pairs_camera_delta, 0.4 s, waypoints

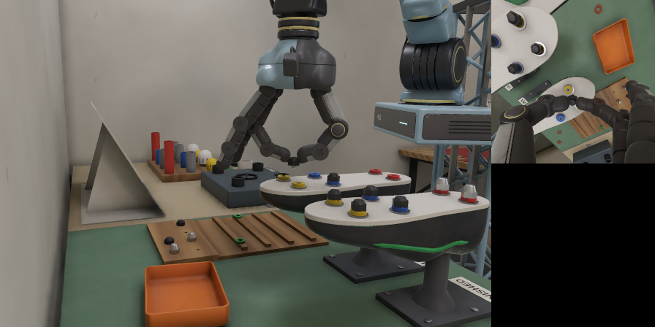R 72 -6 640, -2 98 19, -97 -6 24, 9, tips 0 -18 158, 30 101 174, 0 15 161, -30 101 174. Camera 316, 1 -98 -18

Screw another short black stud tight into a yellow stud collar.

position x=+4 y=+4 z=-2 rotation rx=-0.1 ry=+0.0 rz=-0.2 grip=-9 thumb thumb_x=+0 thumb_y=+4 thumb_z=-2 index index_x=+0 index_y=+0 index_z=+0 middle middle_x=+0 middle_y=-5 middle_z=-3 ring ring_x=+0 ring_y=+0 ring_z=+0
